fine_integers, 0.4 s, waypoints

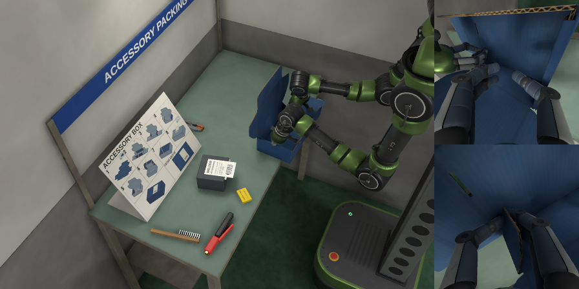R 530 -107 843, 26 22 -94, 37 87 31, 0, tips 0 -10 141, 12 4 146, -12 3 145. L 507 56 912, 22 -62 -76, 22 79 -58, 21, tips 0 18 145, 12 -20 147, -12 -20 147. Base. Camera 114 1199 2259, 34 -55 -76, -88 -47 -5
52952,-10702,84280,6152,28383,4099,0,0,-997,14105,1151,448,14564,-1152,311,14536,50682,5633,91186,2026,27005,-9242,2084,0,1784,14472,1151,-1984,14680,-1152,-2036,14656,0,0,0

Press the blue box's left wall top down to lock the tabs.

53036,-10606,84178,6178,28423,4106,0,0,350,13497,1151,-944,13862,-1151,-1033,13808,50593,5552,89916,1873,26931,-9865,2917,0,2397,14720,1152,-1484,14680,-1151,-1636,14656,3,14,3
